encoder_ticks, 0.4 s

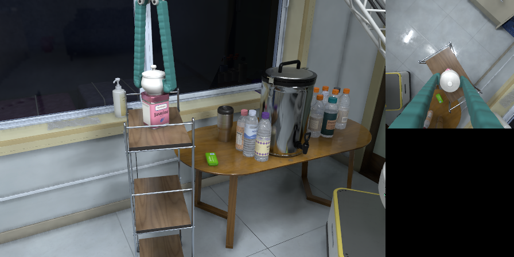R joints -16 37 58 0 85 -65, 1003 272 434, 0 0 -100, 99 -16 0, 87. Torso joints 126. Camera 537 1238 737, 30 -87 -40, -95 -33 0
1865,2472,2705,2048,3014,1310,87,126

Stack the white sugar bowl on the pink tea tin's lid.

1865,2472,2707,2048,3012,1310,116,126
